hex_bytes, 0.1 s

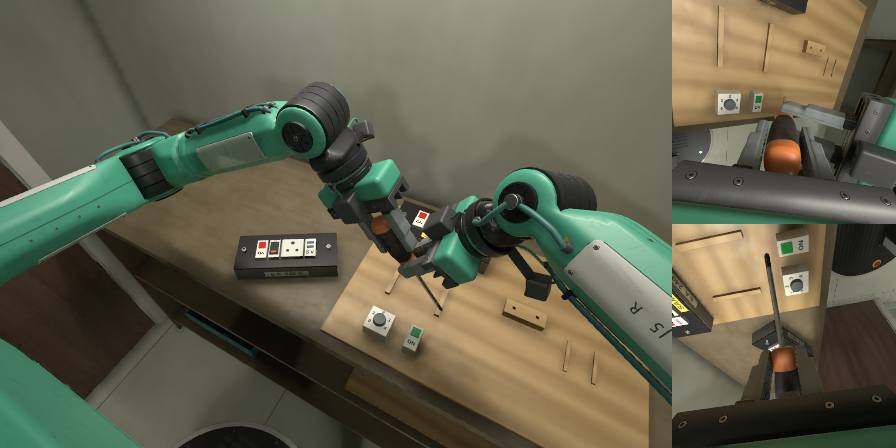R 94 440 304, -49 83 27, -49 -1 -87, 26. L 68 412 318, 51 81 -28, 71 -58 -39, 36. Base. Camera 635, -3 76 65, 100 4 0

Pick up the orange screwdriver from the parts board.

800800800800800800DE58088027F8800800800DC2800800800
